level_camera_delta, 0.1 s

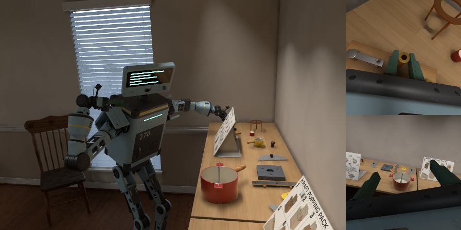R -275 313 1400, 99 7 -7, -4 -35 -94, 110. L 508 768 2387, 71 66 25, 33 -1 -94, 21. Base. Camera 838, -1 27 96, 100 5 0

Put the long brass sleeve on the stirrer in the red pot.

R500500500 L500499500500500500479 B500500500
